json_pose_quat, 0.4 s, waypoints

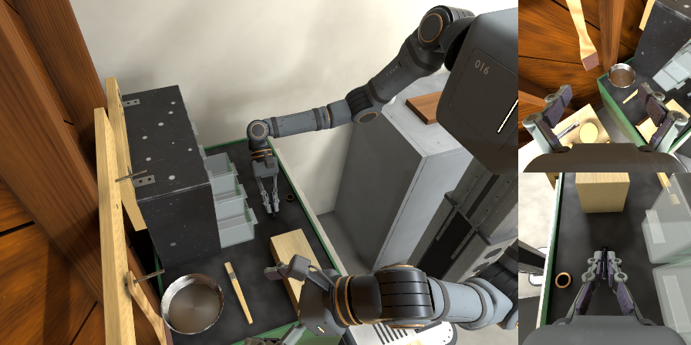R 505 -204 23, 6 74 -67, 100 -8 0, 8. L 678 193 319, 68 -43 -59, -55 -84 -2, 106. Camera 750 421 894, -21 -65 -73, -95 32 -1
{"right": {"position": [0.505, -0.204, 0.023], "rotation": [0.276, -0.672, -0.619, -0.298], "gripper": 0.008}, "left": {"position": [0.678, 0.193, 0.319], "rotation": [0.120, 0.852, -0.260, 0.438], "gripper": 0.106}}

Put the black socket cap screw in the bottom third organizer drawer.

{"right": {"position": [0.554, -0.312, 0.130], "rotation": [0.168, -0.786, -0.534, -0.262], "gripper": 0.000}, "left": {"position": [0.678, 0.192, 0.319], "rotation": [0.120, 0.852, -0.260, 0.439]}}
